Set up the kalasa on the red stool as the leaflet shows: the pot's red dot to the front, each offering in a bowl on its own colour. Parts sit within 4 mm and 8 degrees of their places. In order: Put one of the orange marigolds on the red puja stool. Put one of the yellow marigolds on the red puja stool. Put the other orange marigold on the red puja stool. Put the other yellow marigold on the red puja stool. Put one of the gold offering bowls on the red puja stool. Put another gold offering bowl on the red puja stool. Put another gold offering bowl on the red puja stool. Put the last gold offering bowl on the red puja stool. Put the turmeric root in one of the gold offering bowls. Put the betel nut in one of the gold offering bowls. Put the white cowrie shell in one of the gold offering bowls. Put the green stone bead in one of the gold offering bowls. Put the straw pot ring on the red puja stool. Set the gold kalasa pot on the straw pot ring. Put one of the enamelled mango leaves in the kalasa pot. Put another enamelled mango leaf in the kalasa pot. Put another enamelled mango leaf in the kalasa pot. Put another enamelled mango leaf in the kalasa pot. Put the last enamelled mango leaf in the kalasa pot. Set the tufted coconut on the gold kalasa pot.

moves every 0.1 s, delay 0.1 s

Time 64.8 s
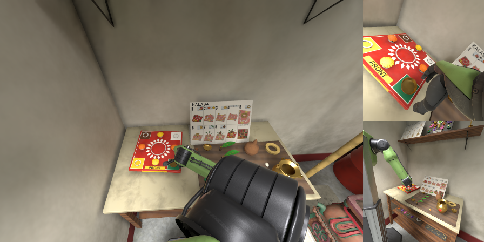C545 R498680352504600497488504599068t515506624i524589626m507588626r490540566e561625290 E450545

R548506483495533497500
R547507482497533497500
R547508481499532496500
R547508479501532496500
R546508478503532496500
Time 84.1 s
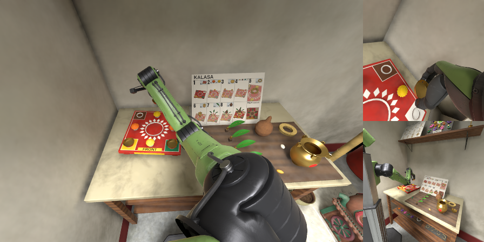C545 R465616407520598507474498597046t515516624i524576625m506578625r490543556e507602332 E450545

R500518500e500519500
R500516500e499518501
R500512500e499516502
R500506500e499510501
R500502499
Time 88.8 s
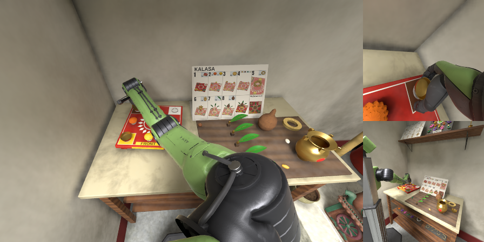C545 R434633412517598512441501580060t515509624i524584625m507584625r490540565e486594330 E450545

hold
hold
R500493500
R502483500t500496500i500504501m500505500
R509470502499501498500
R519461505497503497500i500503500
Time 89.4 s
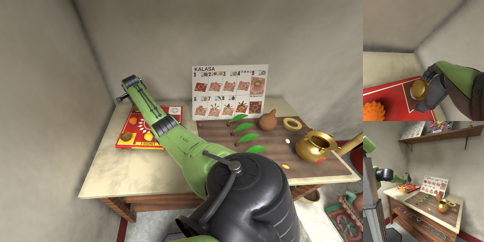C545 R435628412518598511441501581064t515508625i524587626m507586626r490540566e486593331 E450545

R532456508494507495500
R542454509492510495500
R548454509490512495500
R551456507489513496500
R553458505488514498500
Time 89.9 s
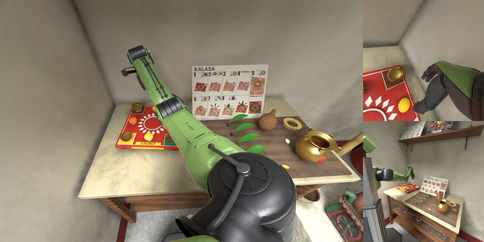C545 R456603416526596494456517588068t515506625i524588625m507589626r490540566e490580339 E450545

R555460503488516500500
R557462501488517501500
R560465499488517502500
R562469498488518504500
R564474497489519505500
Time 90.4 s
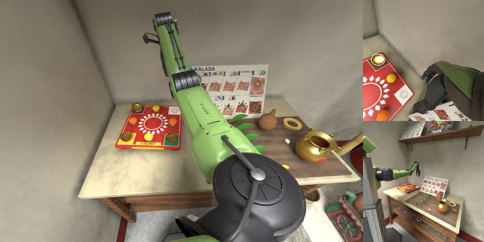C545 R486582416517592465483537591068t515506625i524588625m507589626r490540566e502560347 E450545

R566482496490521506500
R567491495490522506500
R567502496491522505500
R567512495492523503500
R561519493493523501500
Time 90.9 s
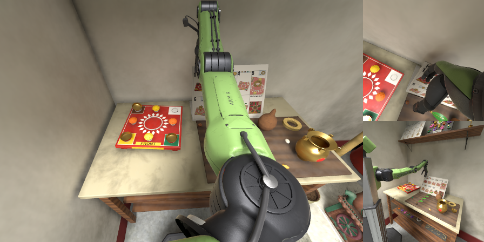C545 R522577413489584447515554583068t515506625i524588625m507589626r490540566e523546350 E450545

R553521491493521499500
R538517491494516499500
R522510493496510499500
R510504497
R502501499500501499500
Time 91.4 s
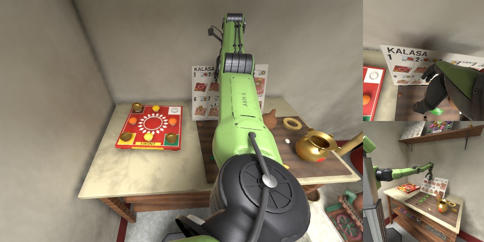C545 R543585409472578444538562568068t515506625i524588625m507589626r490540566e537547348 E450545

hold
hold
hold
B500500493
B500500480
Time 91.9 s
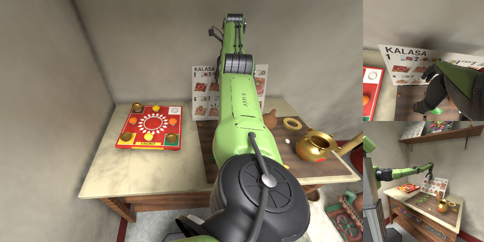C545 R543585409472578444539562568068t515506625i524588625m507589626r490540566e538547348 E450545

R502500499 B500500465
B500500453
R503499499 B500500442
B500500435
B500500430
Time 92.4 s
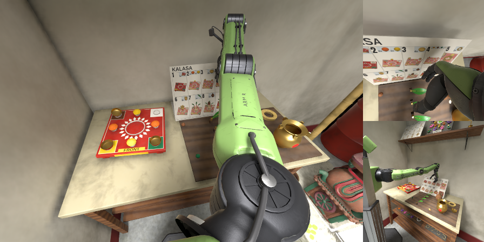C545 R544585409472578444539562568068t515506625i524588625m507589626r490540566e535547349 E450545

R500500499 B500500427
B500500427
B500500432
B500500439
B500500448
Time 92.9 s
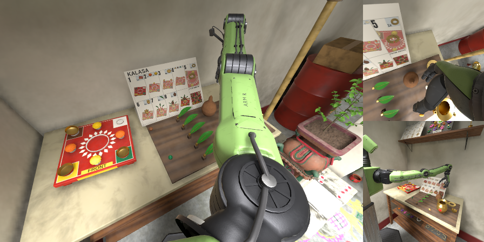C545 R544585409472578444539562568068t515506625i524588625m507589626r490540566e535547349 E450545

B500500459
R498500500 B500500471
B500500485
R497500500
hold
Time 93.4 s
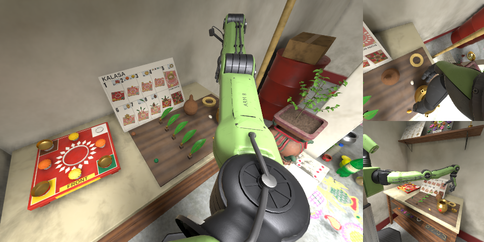C545 R544585409472578445539562568068t515506625i524588625m507589626r490540566e538547348 E450545

hold
hold
R501500500
R502504501500503498500
R505509503500507496500
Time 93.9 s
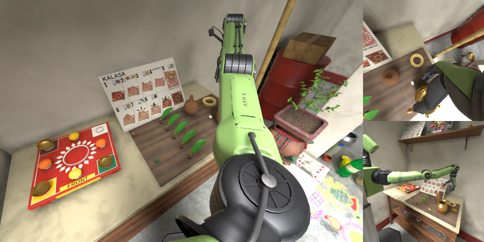C545 R544586409472579445539562568068t515506625i524588625m507589626r490540566e538547348 E450545

R511518506501513492500
R517527508503519489500
R521533510504522486500
R523536511506524484500
R524538511508525483500
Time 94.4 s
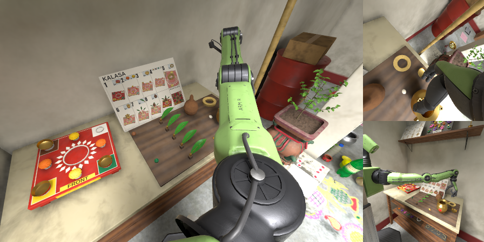C545 R552599414473586458570548553068t515506625i524588625m507589626r490540566e539554348 E450545

R525539511510524483500
R524540510512522483500
R523540509514521484500
R519538507514518485500
R516535504513514487500
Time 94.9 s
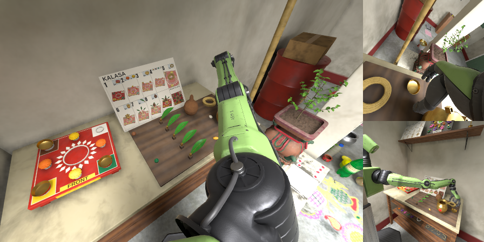C545 R566622420489598487596514522068t515506625i524588625m507589626r490540566e540569346 E450545

R510526501509509491500
R505517500506505495500
R502508500
R500502500501501500500
hold
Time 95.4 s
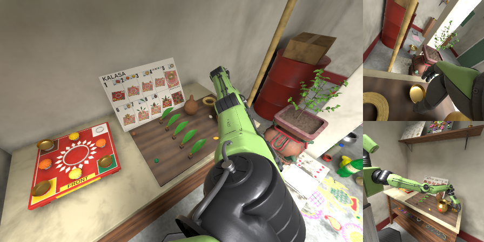C545 R570632421500600499599500511068t515506625i524588625m507589626r490540566e541579344 E450545

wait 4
R501499499
hold
hold
hold
R500504499
R501508499
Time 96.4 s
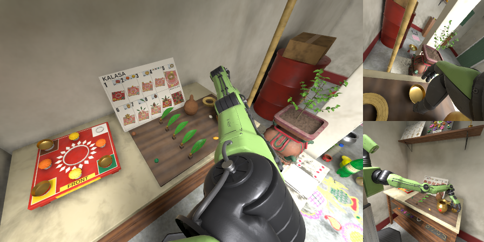C545 R571632421500600499599500511068t515506625i524588625m507589626r490540566e541579344 E450545

R501513499500499499500
R501516499t500503500i500495500m500496500
R501514499501499500500t500504500m500495500
R500509500501499500500i500494500m500495500
Rt500503500i500495500m500495500
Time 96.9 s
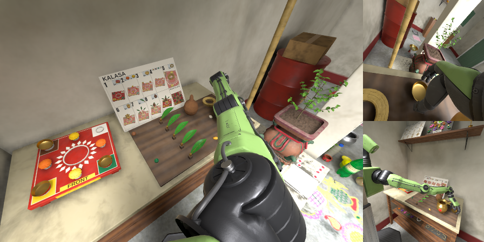C545 R571639421500600500599500512063t515508625i524584625m507586626r490540566e540581343 E450545

R500501500t500503500i500495500m500495500
R500500500t500503500i500495500m500495500
Rt499503500i500495500m500495500
Rt499504500i500495500m500494500
Ri500495500m500494500
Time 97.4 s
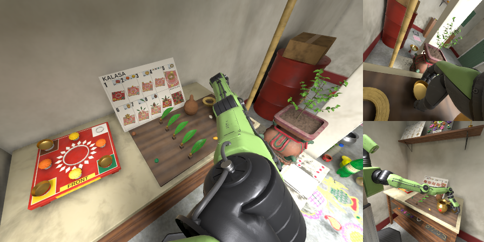C545 R571640421501600500599499513051t515512625i524577625m506578626r490540566e540581343 E450545

Rt500499500i499500500m500494500
Rt501503499i500499500m500499499
Rt501509499i500497500m500498499r500501499
Rt501514498i500495499m500497498r500500497
R500498500t500512499i499494499m500495498
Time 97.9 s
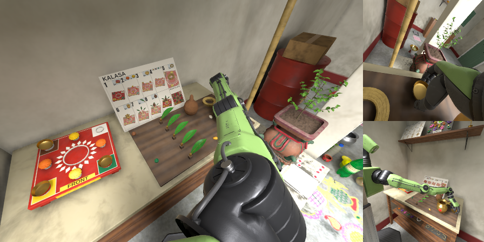C545 R571640421501600500599499513047t515513624i524575626m507575626r490540565e540581343 E450545

R500492500499500500500t500512499i499492499m500492498r500500497
R498484501r500500497
R487474504499497500500t501512499
R474466508499493501500i499494499m499494499r500500497
R460464510499487502500
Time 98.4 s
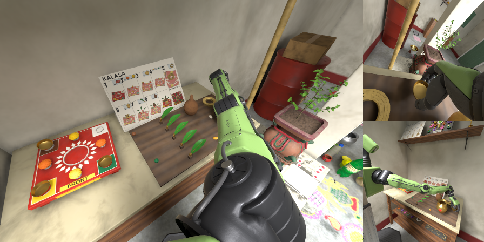C545 R569634422500600499599500514045t515514624i524574626m507574625r490540561e540580344 E450545

R449466511499481502500r500501497
R444468510499477501500
R442470508499475501500
R441472506500474501500r500501499
R441473505501474501500
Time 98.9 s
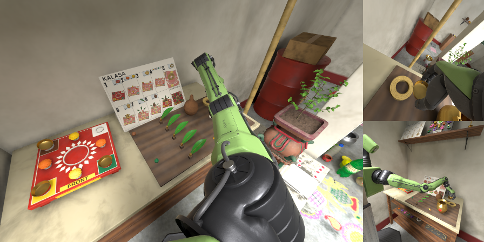C545 R542615427499600497587502549045t515514624i523574626m506574625r490541557e535581344 E450545

R439476502501473500500
R438480497501473499500r500501499
R437484491500474499500
R436488486499476499500
R437490484500477500500
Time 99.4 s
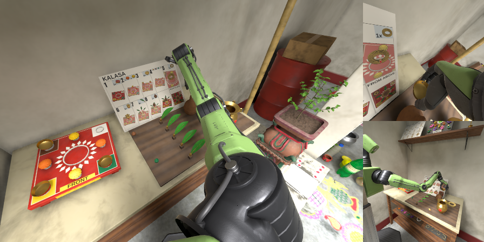C545 R508603426502600498552501585045t515514624i523574626m506574625r490543556e524585344 E450545

R437491482501478501500
R438491480501479501500
R438492477501480502500
R440493474500480501500
R440494472500479501500
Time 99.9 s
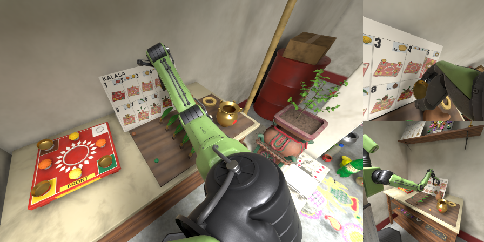C545 R474599415501600500513499599045t515514624i523574626m506574625r490543556e508590340 E450545

R441495470500479501500
R442496468500479501500
R443497466500479501500
R444499464500479501500
R445501463500479500500
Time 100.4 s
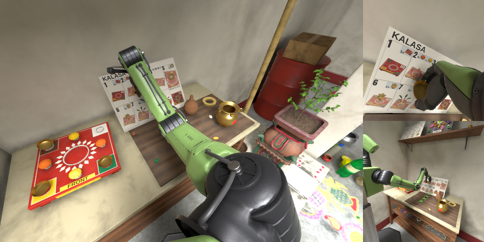C545 R443597398500600501473499596045t515514624i523574626m506574625r490543556e490593333 E450545

R445503462500479500500
R448509461499480500500
R451518463498482499500
R455533475498485499500
R458544487498489500500
